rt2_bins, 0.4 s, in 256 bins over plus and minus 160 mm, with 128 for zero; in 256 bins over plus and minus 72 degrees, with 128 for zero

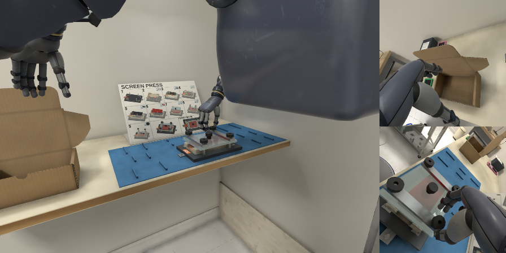R 540 -153 71, 0 0 -100, -17 98 0, 40, tips 9 16 124, 23 71 125, 7 72 125, -10 40 66, -22 39 60. L 464 376 266, 0 0 -100, -81 -58 0, 96, tips 15 12 123, 21 -106 124, 4 -106 125, -13 -107 122, -28 -104 102. Camera -115 298 301, 85 -45 -27, -48 -88 -3

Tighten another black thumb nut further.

0 133 118 128 128 128 128 170 130 130 128 128 128 128 128 128 128 128 128 128 128 128 128 127 128 128 128 128 128 0 128 128 128 128 128 128 128 128 128 128 128 128 128 128 128
